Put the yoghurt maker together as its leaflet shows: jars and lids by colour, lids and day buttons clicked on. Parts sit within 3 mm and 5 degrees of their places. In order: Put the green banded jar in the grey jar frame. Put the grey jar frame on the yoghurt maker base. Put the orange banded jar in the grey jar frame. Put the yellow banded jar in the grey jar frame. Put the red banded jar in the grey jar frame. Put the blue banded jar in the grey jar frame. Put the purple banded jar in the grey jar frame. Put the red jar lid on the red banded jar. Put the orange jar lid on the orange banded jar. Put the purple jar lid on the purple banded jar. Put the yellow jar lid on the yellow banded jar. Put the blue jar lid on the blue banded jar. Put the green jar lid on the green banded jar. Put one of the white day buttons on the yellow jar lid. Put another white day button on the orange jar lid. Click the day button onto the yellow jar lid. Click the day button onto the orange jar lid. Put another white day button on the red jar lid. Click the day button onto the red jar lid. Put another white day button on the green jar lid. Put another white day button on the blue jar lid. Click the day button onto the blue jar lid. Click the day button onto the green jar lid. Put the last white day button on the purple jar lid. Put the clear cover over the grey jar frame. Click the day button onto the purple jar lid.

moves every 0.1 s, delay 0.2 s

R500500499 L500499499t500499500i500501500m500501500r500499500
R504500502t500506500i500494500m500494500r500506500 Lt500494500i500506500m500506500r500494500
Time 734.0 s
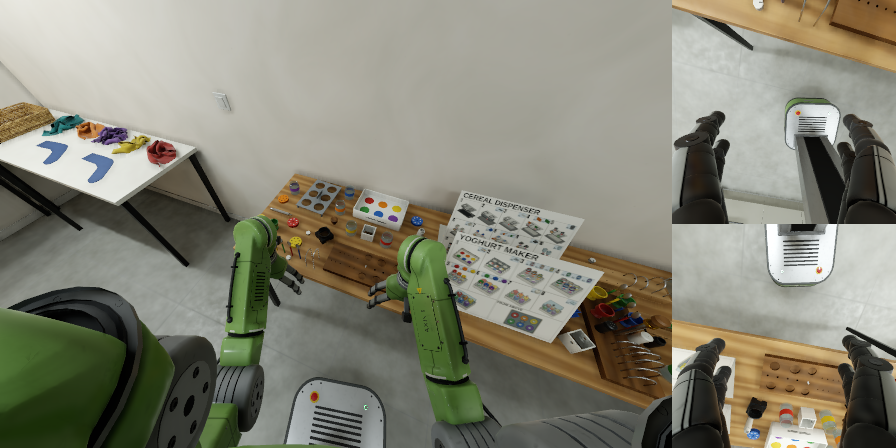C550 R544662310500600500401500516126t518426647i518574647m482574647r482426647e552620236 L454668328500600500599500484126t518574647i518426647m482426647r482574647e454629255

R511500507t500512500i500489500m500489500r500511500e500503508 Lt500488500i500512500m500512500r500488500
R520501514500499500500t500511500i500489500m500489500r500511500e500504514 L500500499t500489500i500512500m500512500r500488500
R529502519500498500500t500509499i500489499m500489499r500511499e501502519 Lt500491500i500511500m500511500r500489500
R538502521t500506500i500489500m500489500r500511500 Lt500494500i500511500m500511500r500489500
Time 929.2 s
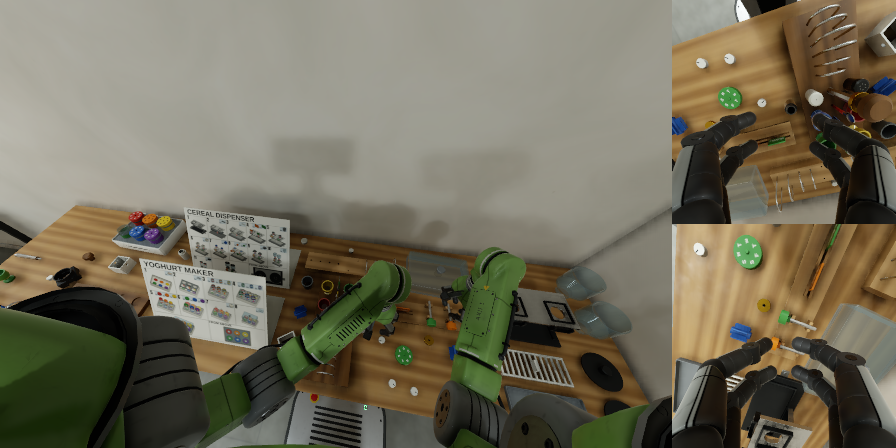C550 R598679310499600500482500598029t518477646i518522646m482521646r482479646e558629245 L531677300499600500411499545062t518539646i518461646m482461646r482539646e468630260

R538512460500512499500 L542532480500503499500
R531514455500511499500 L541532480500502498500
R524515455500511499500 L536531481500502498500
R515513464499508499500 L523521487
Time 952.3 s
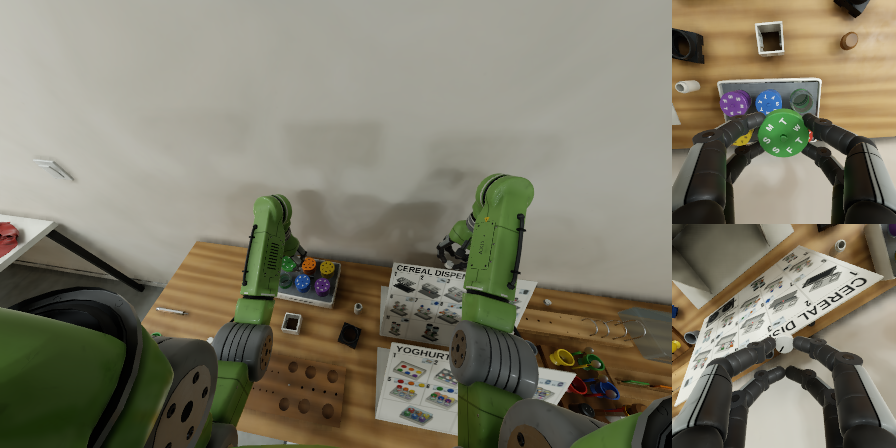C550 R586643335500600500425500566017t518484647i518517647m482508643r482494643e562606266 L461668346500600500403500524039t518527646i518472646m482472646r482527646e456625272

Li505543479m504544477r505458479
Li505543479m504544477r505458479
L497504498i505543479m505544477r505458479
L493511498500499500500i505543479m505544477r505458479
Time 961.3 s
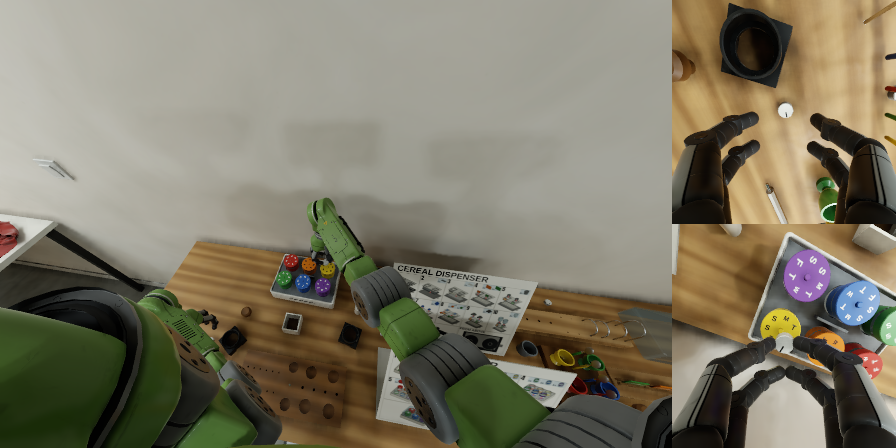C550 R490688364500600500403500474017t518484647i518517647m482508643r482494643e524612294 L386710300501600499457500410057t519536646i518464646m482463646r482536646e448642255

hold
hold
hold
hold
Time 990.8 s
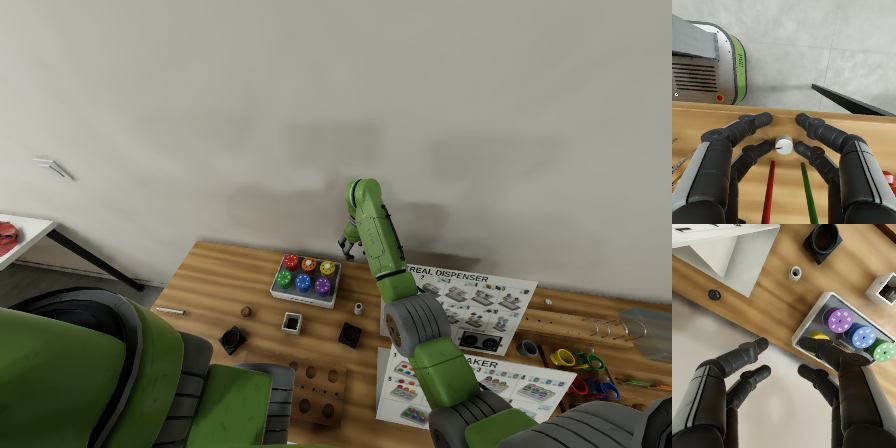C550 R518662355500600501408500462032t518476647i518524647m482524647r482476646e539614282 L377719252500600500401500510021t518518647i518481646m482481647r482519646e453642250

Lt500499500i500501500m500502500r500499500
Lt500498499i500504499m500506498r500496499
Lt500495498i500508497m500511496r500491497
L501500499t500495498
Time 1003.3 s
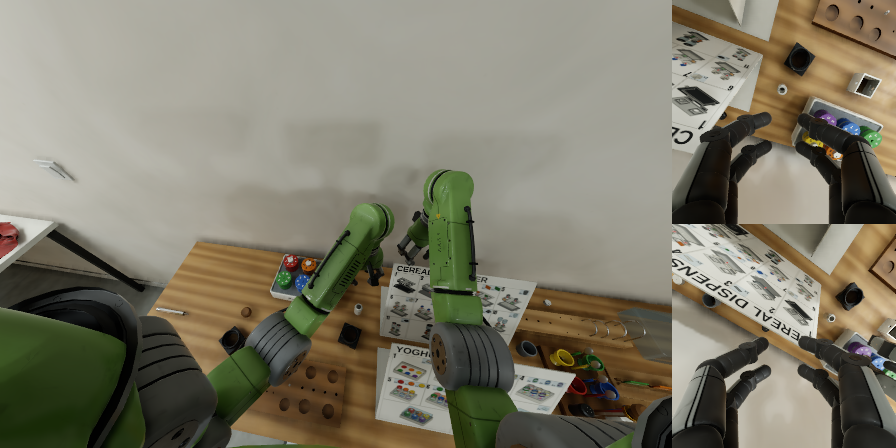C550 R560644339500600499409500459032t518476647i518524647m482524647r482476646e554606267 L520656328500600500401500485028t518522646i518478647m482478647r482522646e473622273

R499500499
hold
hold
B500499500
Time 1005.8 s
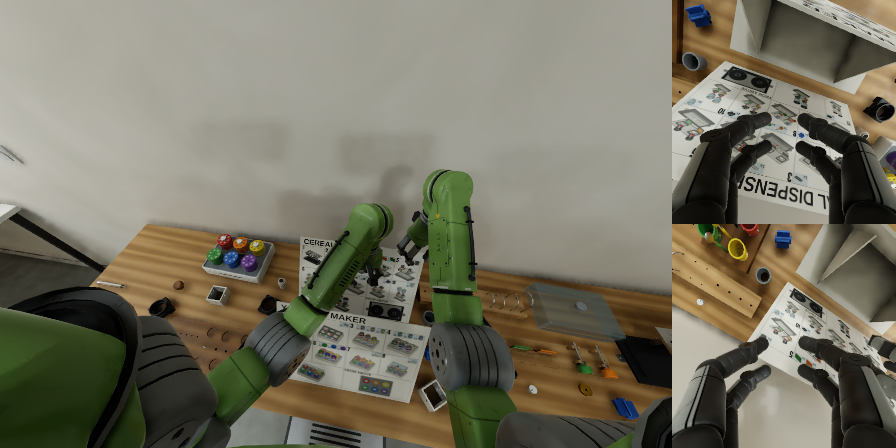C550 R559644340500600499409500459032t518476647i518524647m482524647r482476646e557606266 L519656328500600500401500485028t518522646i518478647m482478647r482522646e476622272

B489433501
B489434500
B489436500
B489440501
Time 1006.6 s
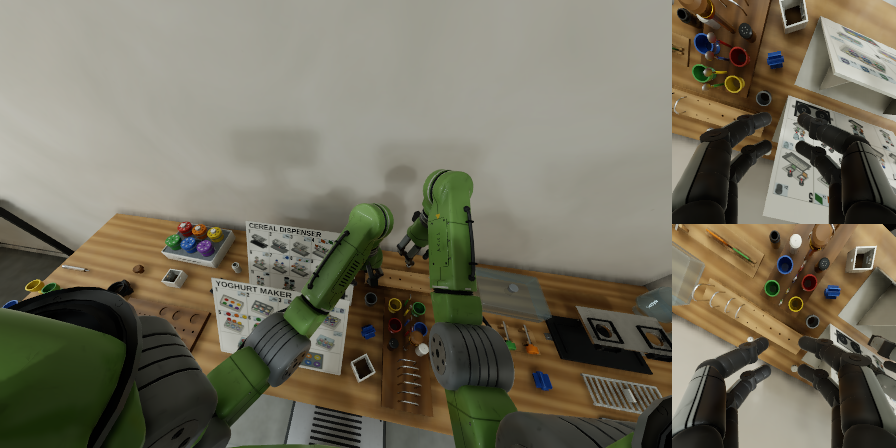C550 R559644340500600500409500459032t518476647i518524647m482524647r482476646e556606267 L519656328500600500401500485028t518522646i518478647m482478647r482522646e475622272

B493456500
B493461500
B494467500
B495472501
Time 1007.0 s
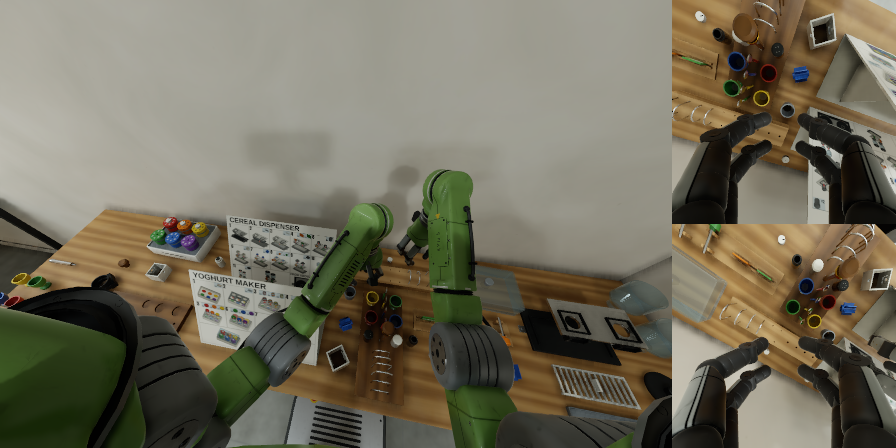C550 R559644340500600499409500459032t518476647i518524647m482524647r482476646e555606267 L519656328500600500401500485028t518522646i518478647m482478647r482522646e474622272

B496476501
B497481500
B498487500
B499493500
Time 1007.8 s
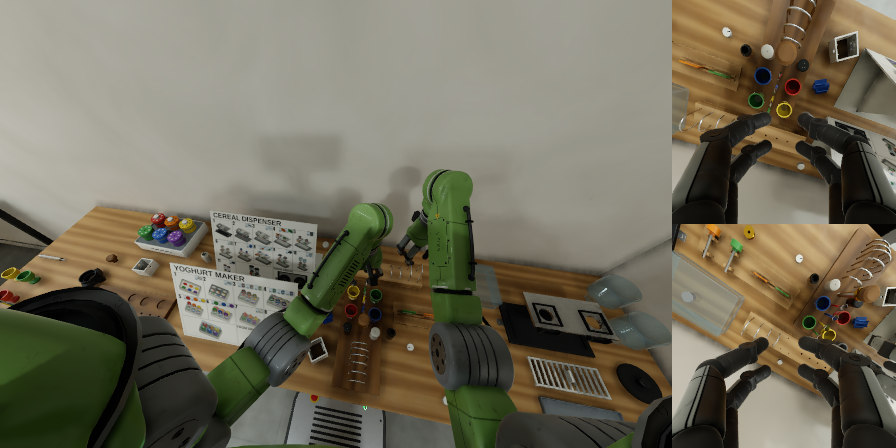C550 R559644340500600499409500459032t518476647i518524647m482524647r482476646e553606267 L519656328500600500401500485028t518522646i518478647m482478647r482522646e472622273

hold
hold
R507504494
R514509489e504511492
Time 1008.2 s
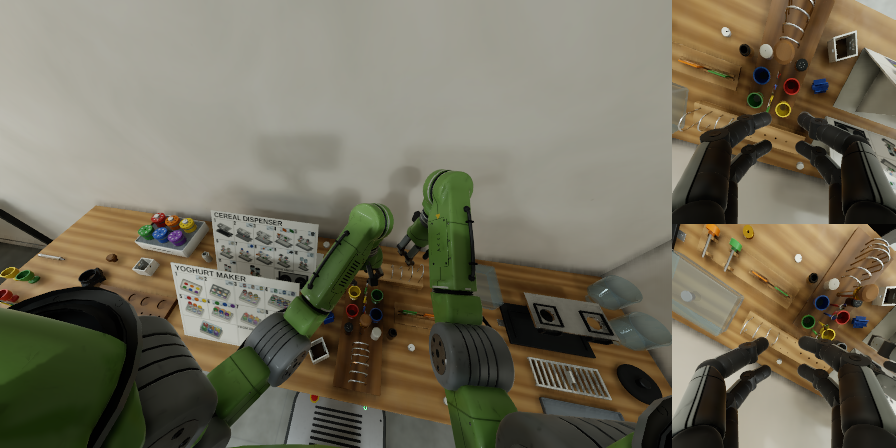C550 R559644339500600499409500459032t518476647i518524647m482524647r482476646e554606267 L519656328500600500401500485028t518522646i518478647m482478647r482522646e473622273

R523514483501499500500
R530518479 L500500498
R537522476 L506503495500503500500
R541526475 L513508490500507500500e504499497
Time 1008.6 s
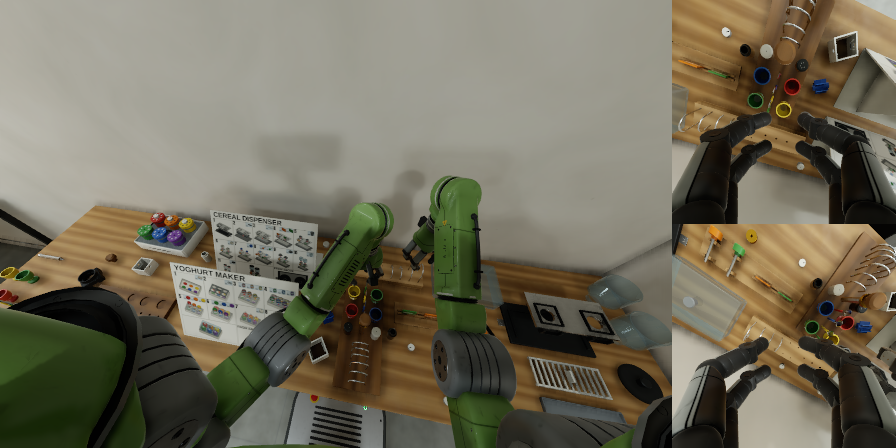C550 R566647335500600500409500458032t518476647i518524647m482524647r482476646e556611261 L519656328500600500401500485028t518522646i518478647m482478647r482522646e473621273

R543527475499499500500 L521516485500511500500e505500495
R543527475e505507493 L528524482500514500500e508503494
R541529474500499499500e504501493 L535529481500517500500e512509497
R539529472 L539530481500519499500
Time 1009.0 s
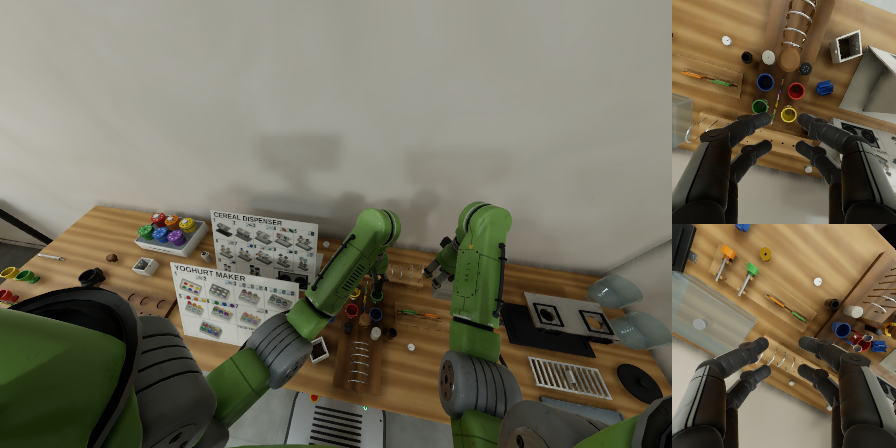C550 R584658325499600500410499457032t518476647i518524647m482524647r482476646e559617255 L526661324500600500400500497028t518522646i518478647m482478647r482522646e475622271

R536531469501499499500 L542530481500520499500
R534530467 L544528481501521499500
R531531466500499499500 L545527479501521499500
R530531464 L543527477500520499500
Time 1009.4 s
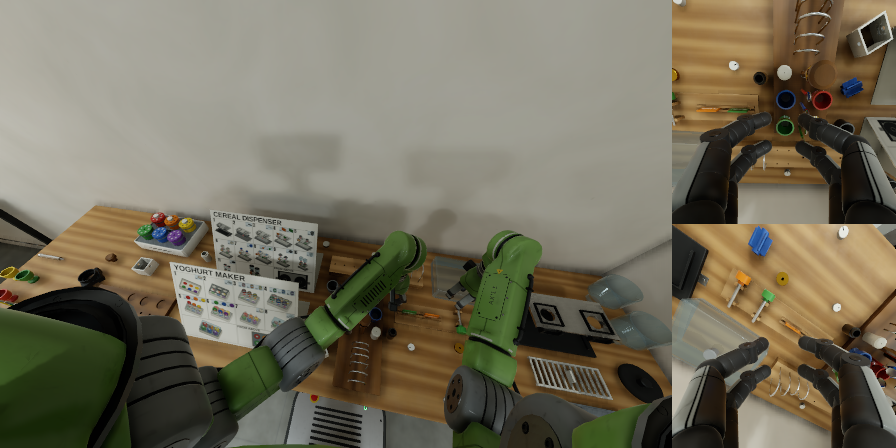C550 R600671314499600500410500456032t518476647i518524647m482524647r482476646e560621248 L543673317499600500403499523028t518522646i518478647m482478647r482522646e484626272

R529530463500499499500 L539529474500520498500
R526528463 L534533471500520498500
R518521471 L528538470500520498500
R512513480 L522538473500519498500
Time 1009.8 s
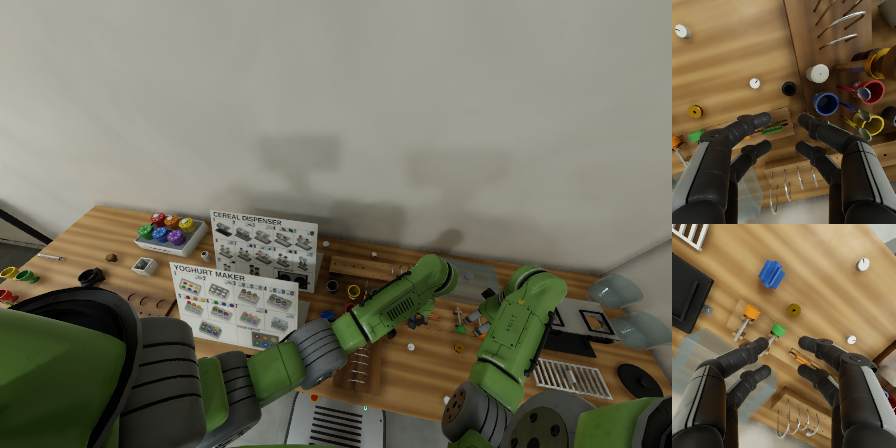C550 R613684299499600500411500455032t518476647i518524647m482524647r482476646e559625243 L560686307499600500414499551028t518522646i518478647m482478647r482522646e493627271

R512512480 L512526483500513498500
R514514477500499499500 L504512493500506499500
R509510483 L501508497500504499500
R503503493 L502513495501505499500
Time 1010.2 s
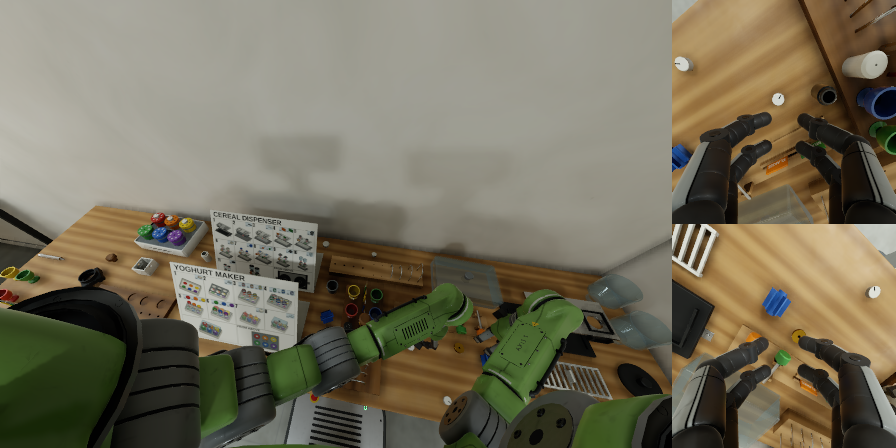C550 R618690291500600500411500455032t518476647i518524647m482524647r482476646e559627242 L568698299499600500426499568028t518522646i518478647m482478647r482522646e497629269

R499500498499500500500 L502524494500509499500
L503530494500511499500
L501522496500508500500
hold
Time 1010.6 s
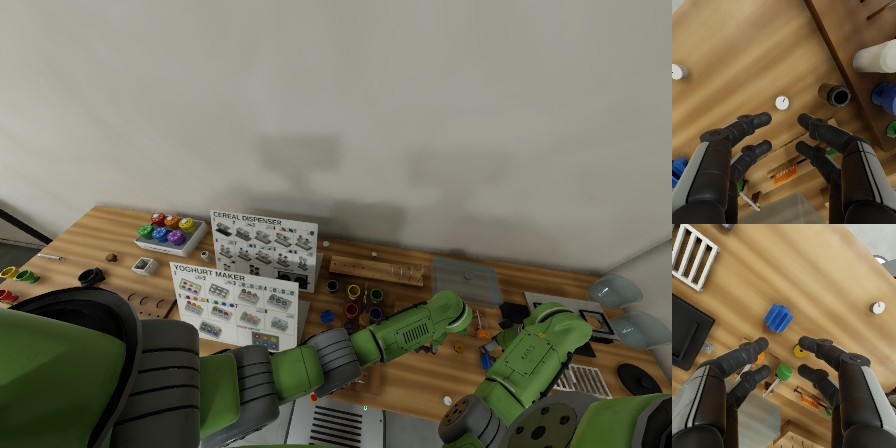C550 R621693287500600500411500454032t518476647i518524647m482524647r482476646e559628241 L569706297499600500434500575028t518522646i518478647m482478647r482522646e499630269

hold
hold
hold
hold
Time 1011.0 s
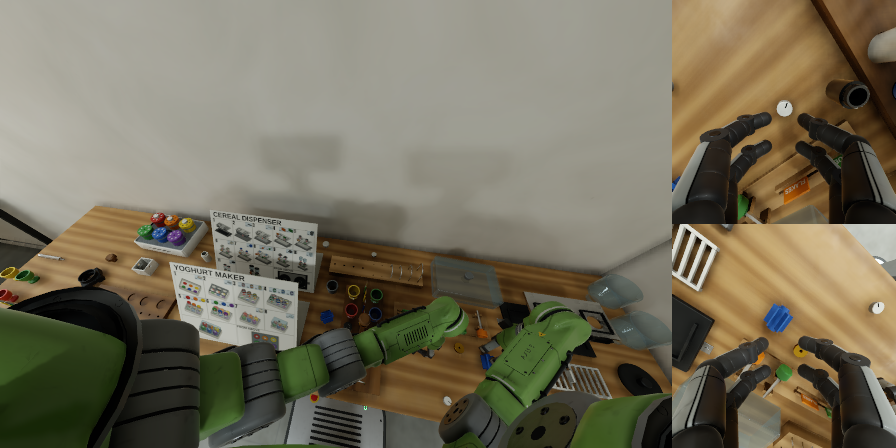C550 R621693287500600500411500454032t518476647i518524647m482524647r482476646e559628241 L570710296499600500438500578028t518522646i518478647m482478647r482522646e500630269

hold
L499505500500500499500
L498511500
L498512500
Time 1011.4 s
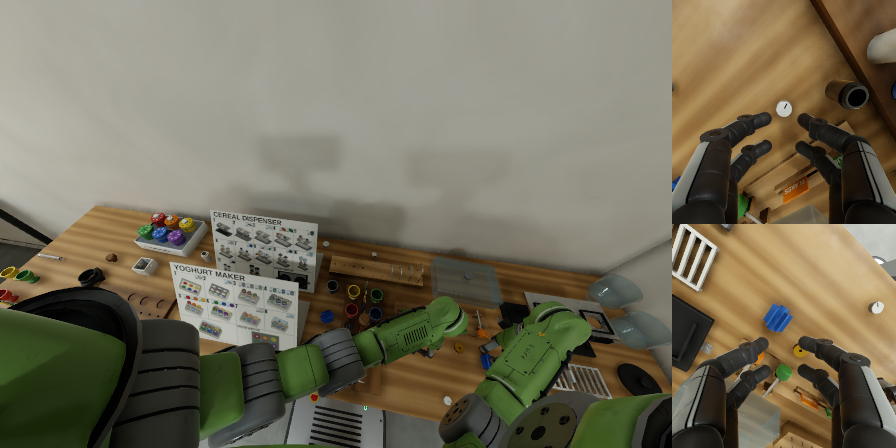C550 R621693287500600500411500454032t518476647i518524647m482524647r482476646e559628241 L570711296500600500437500578028t518522646i518478647m482478647r482522646e500630269

L498510499
L499510499
L499512499
L499510499
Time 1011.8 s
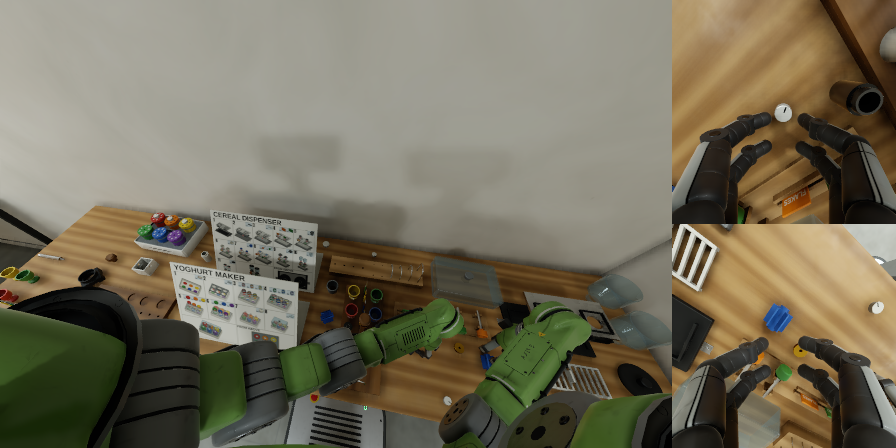C550 R621693287500600500411500454032t518476647i518524647m482524647r482476646e559628241 L569716296500600500437500578028t518522646i518478647m482478647r482522646e501630269

L499506500
L499503499
L499502499
hold
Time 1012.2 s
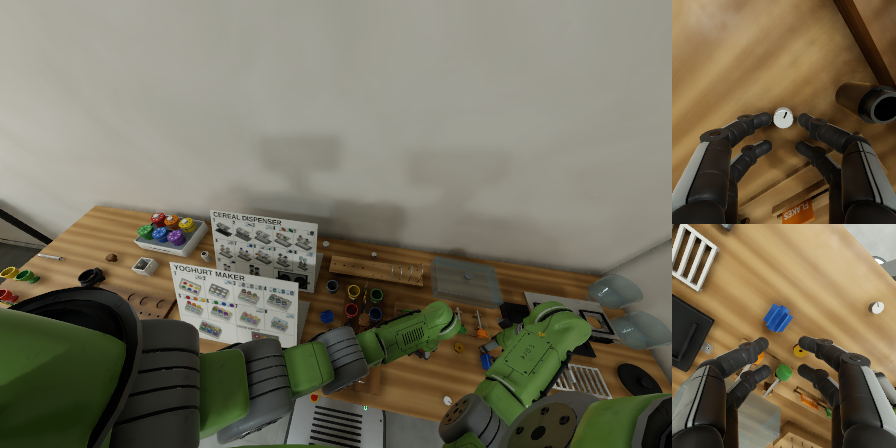C550 R621693287500600500411500454032t518476647i518524647m482524647r482476646e559628241 L569719296500600500437500578028t518522646i518478647m482478647r482522646e501630270

hold
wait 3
L498501499t500496500i500504500m500504500r500496500
L498500499
Lt500496500m500505500r500496500
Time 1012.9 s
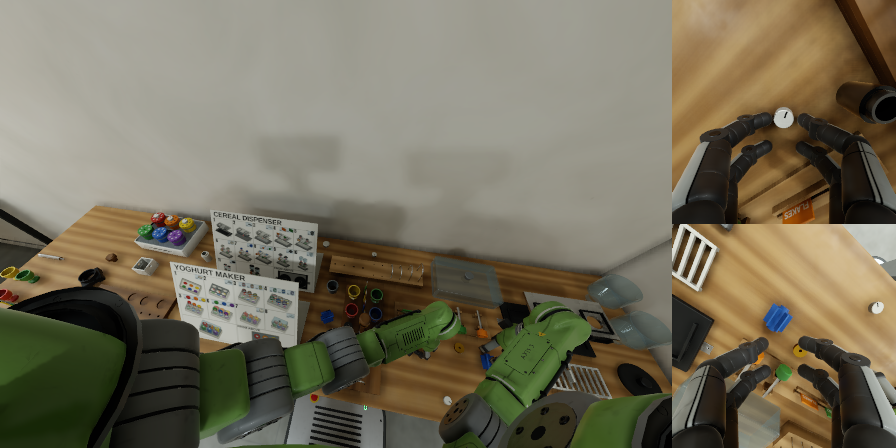C550 R621693287500600500411500454032t518476647i518524647m482524647r482476646e559628241 L570719297501600500437500578027t518521646i518479646m482479646r482522646e502630270

Lt500496500i500504500m500505500r500496500
Lt500496500i500504500m500504500r500496500
Lt500501500i500499500r500496500
Lt500498499i500504499m500503499r500498499
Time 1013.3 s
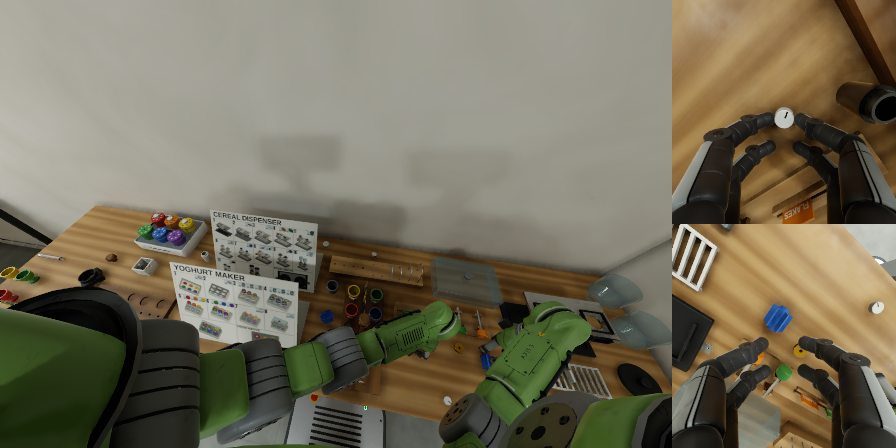C550 R621693287500600500411500454032t518476647i518524647m482524647r482476646e559628241 L570719296500600500437500578020t518517647i518482647m482484646r482517646e501630270

L498500498t500495498i500509497m500507497r500494497
L499495498t500493498i500511497m500508497r500493497
L499489499t500493498
L499481500t500493498m500504499r500496499
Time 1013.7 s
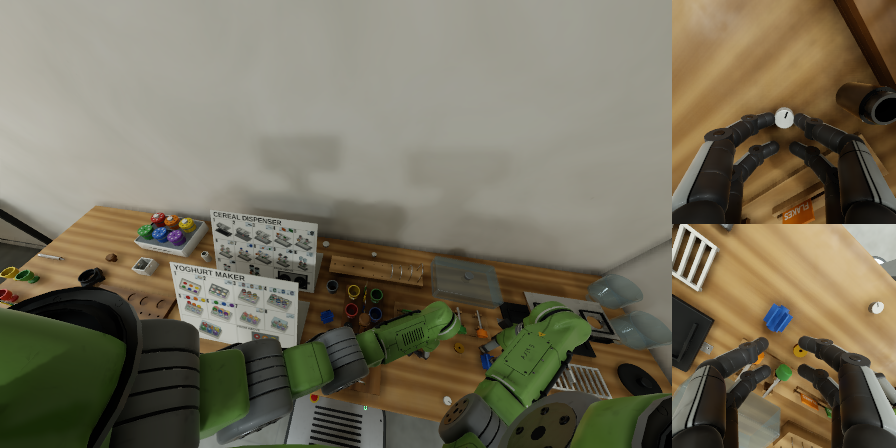C550 R621693287500600500411500454032t518476647i518524647m482524647r482476646e559628241 L569719296500600500437500578018t518517646i518483646m482489645r482513645e501630270

L498474500500502500500
L495466502500507500500
L490461505500513500500
L481459509500517500500
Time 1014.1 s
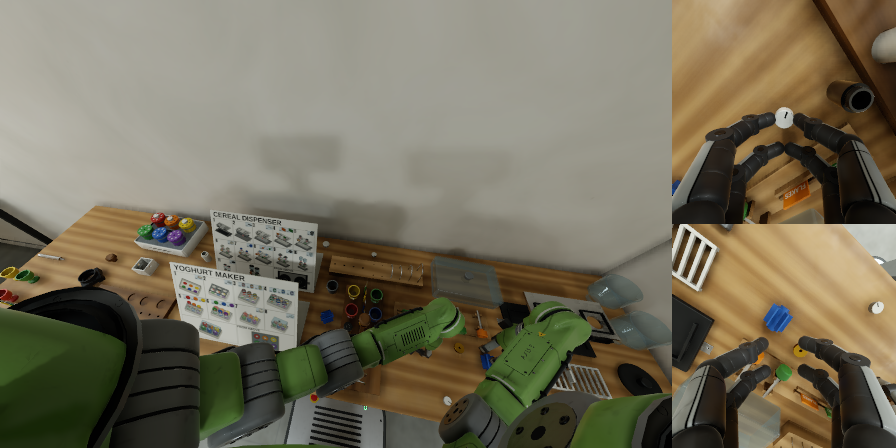C550 R621693287500600500411500454032t518476647i518524647m482524647r482476646e559628241 L569708297501600500441500581017t518517646i518483646m482494643r482508643e498631268

L473459514500519500500
L467461519500520501500
L465464522500520501500
L464468525500520501500
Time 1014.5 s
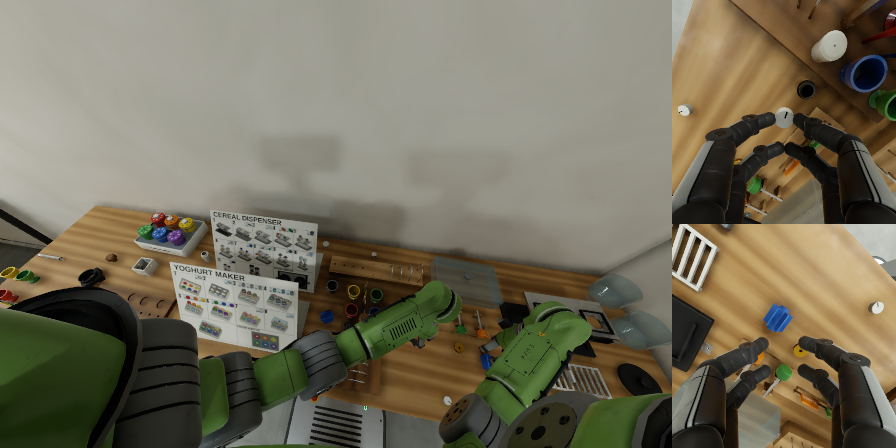C550 R621693287500600500411500454032t518476647i518524647m482524647r482476646e559628241 L559692302502600500463501593017t518516646i518483646m482494643r482508643e489630268

L464471528500520501500
L465474531500520502500
L465476534500520502500
L466479537500520501500
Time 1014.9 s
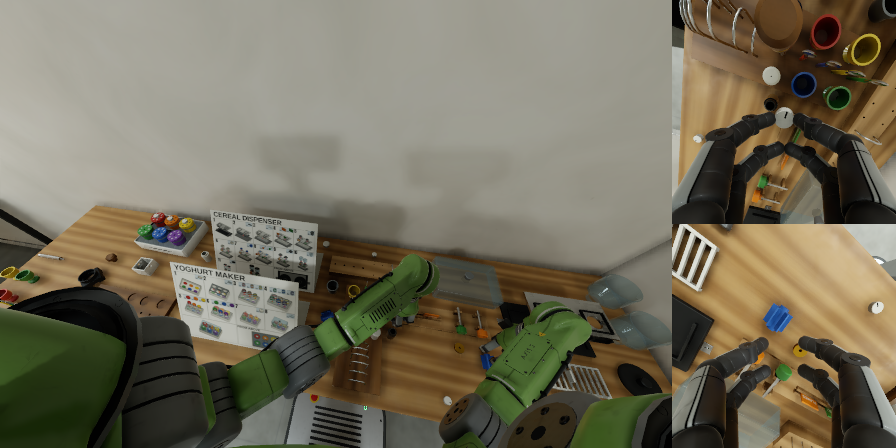C550 R621693287500600500411500454032t518476647i518524647m482524647r482476646e559628241 L547680312502600500487500599017t518516646i518483646m482494643r482508643e482628269

L465482538500520501500
L463484537500520501500
Re500501500 L460485535501520501500e489484511
L457487532501520500500
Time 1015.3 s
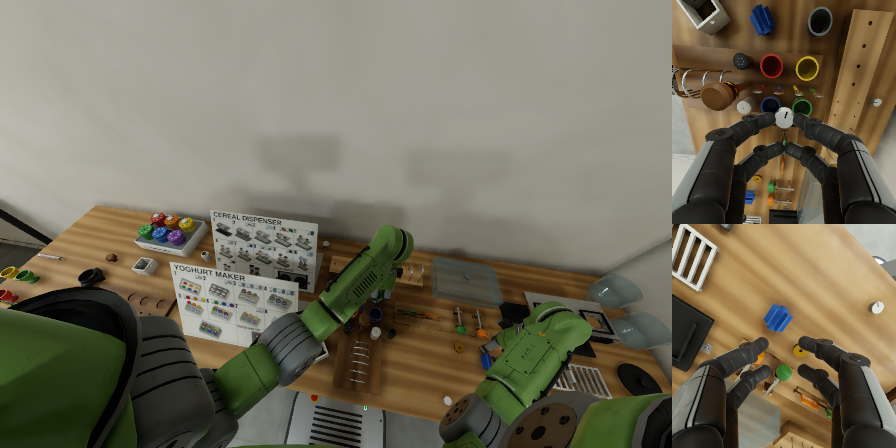C550 R621693286500600500411500454032t518476647i518524647m482524647r482476646e559628241 L531672329501600499519501598017t518516646i518483646m482494643r482508643e477622274

L455489528501520500500
L453493526500520501500
L454495524500519501500
L465498518500514501500
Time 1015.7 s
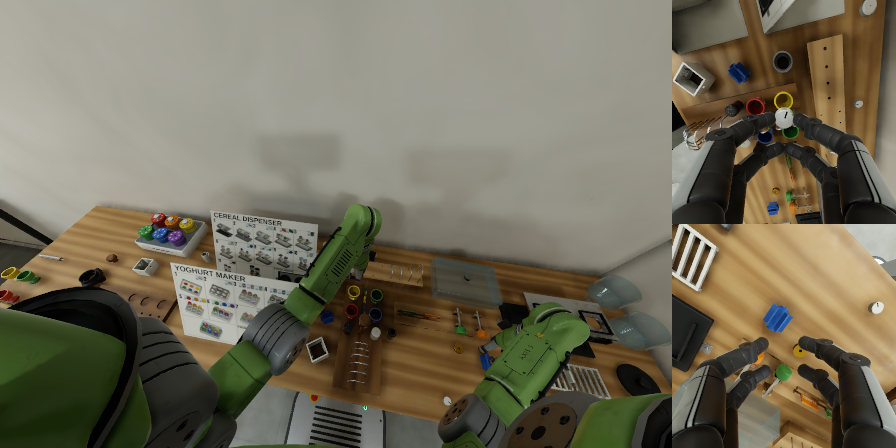C550 R621694286500600500411500454032t518476647i518524647m482524647r482476646e559629241 L515668340501600499543500590017t518516646i518483646m482494643r482508643e472619277

L477500512501510501500
L477501512501510501500
L473502513501511500500
L480501509500508500500
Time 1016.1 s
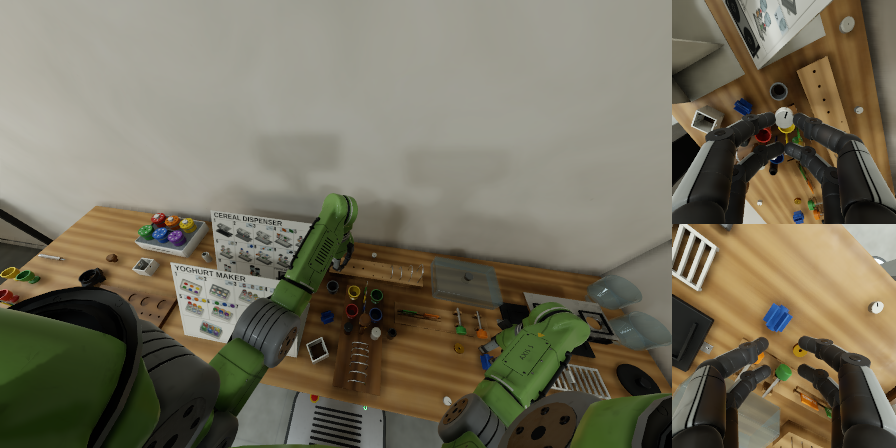C550 R621694286500600500411500454032t518476647i518524647m482524647r482476646e559629241 L500668348500600499562500579017t518516646i518483646m482494643r482508643e468616279

hold
hold
hold
hold
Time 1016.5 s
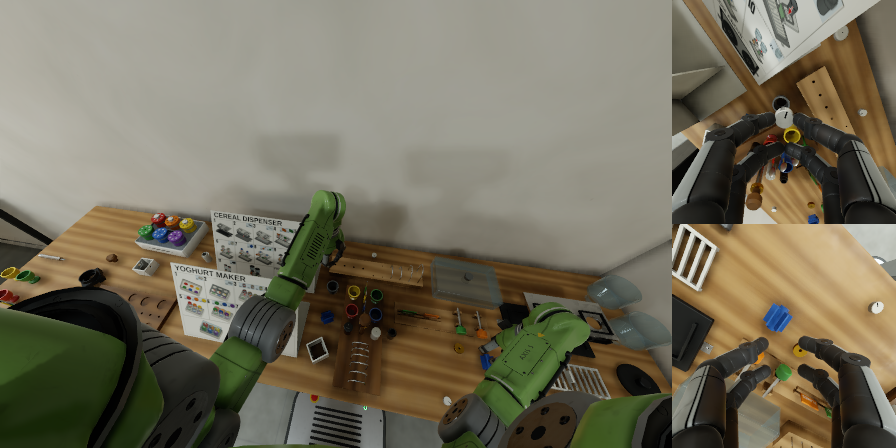C550 R621694286500600500411500454032t518476647i518524647m482524647r482476646e559629241 L496668350500600499567501574017t518516646i518483646m482494643r482508643e466616280

hold
B500503500
B499513500
B498526500
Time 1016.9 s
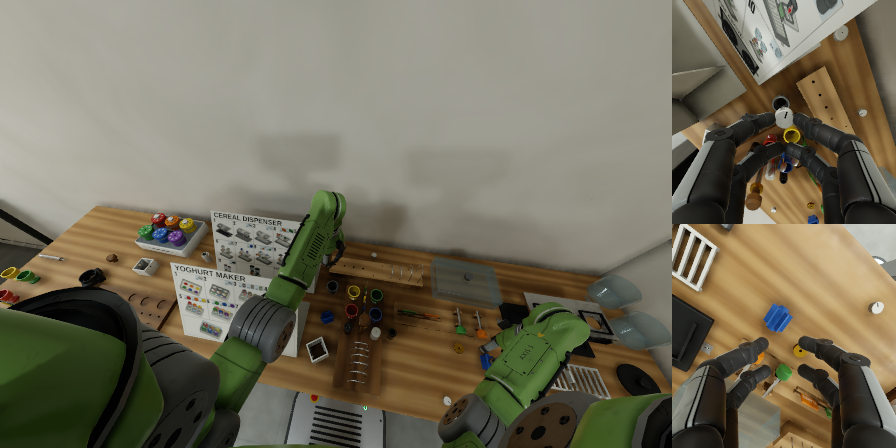C550 R621694286500600500411500454032t518476647i518524647m482524647r482476646e559629241 L495668350500600499567501574017t518516646i518483646m482494643r482508643e466616280

B497540500
B497550500
B496558500
B496560500
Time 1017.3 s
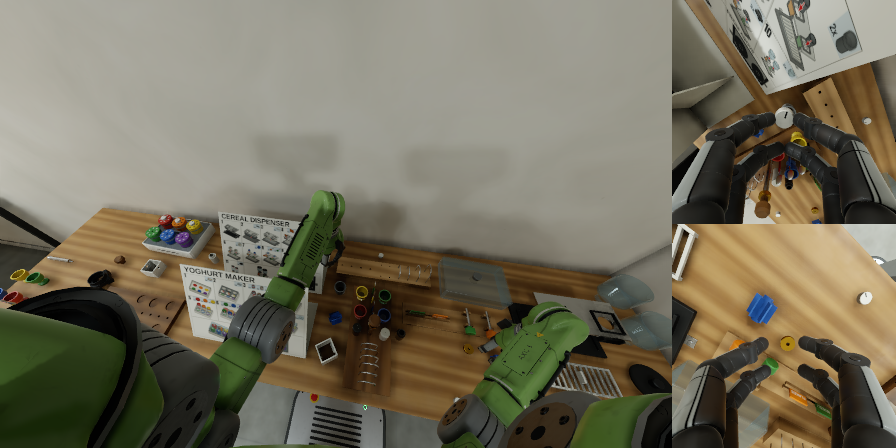C550 R619694287499600500411499454032t518476647i518524647m482524647r482476646e556629241 L494668351500600499567501574017t518516646i518483646m482494643r482508643e463616280

B496559500
B497554500
B497545500
B497533500
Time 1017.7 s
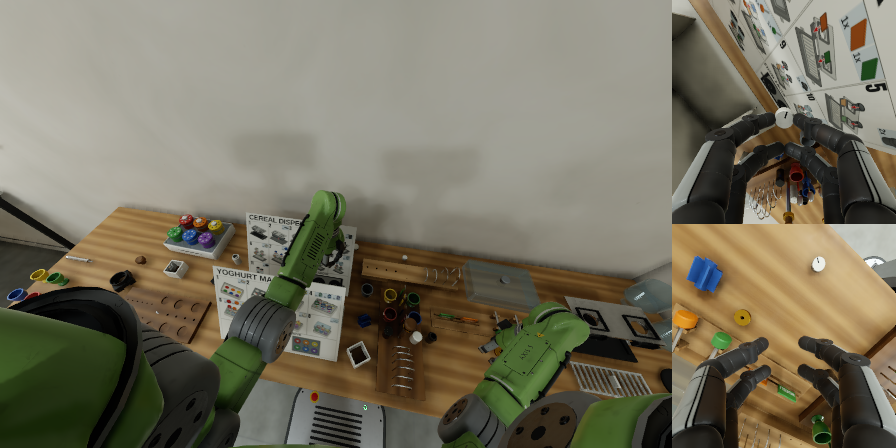C550 R622693286500600500411500454032t518476647i518524647m482524647r482476646e561629241 L496668350500600499567500574017t518516646i518483646m482494643r482508643e468616280

B498520500
hold
hold
hold
